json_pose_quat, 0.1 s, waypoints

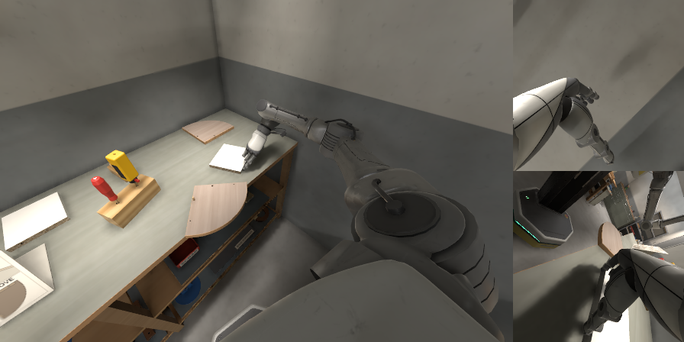R 676 -360 17, 31 27 -91, -60 80 4, 74, tips 9 -10 133, 16 113 134, 7 47 80, -11 44 71. L 643 496 472, 69 33 -65, -68 -2 -73, 104, tips 9 10 133, 25 -112 135, 7 -113 135, -11 -113 131. Base. Head -33 45. Camera 124 -44 593, 59 -38 -72, -54 -84 0
{"right": {"position": [0.676, -0.360, 0.017], "rotation": [0.195, -0.303, 0.929, 0.083], "gripper": 0.074, "thumb": [0.009, -0.010, 0.133], "index": [0.016, 0.113, 0.134], "middle": [0.007, 0.047, 0.080], "ring": [-0.011, 0.044, 0.071]}, "left": {"position": [0.643, 0.496, 0.472], "rotation": [0.380, -0.694, 0.586, -0.173], "gripper": 0.104, "thumb": [0.009, 0.010, 0.133], "index": [0.025, -0.112, 0.135], "middle": [0.007, -0.113, 0.135], "ring": [-0.011, -0.113, 0.131]}, "base": [0.000, 0.000, 0.000], "head": [-0.572, 0.793]}

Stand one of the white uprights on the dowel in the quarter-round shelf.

{"right": {"position": [0.697, -0.350, 0.020], "rotation": [0.195, -0.307, 0.928, 0.080], "thumb": [0.008, -0.010, 0.133], "index": [0.016, 0.114, 0.134], "middle": [0.007, 0.047, 0.079]}, "left": {"position": [0.642, 0.497, 0.472], "rotation": [0.382, -0.694, 0.584, -0.175]}, "head": [-0.564, 0.791]}
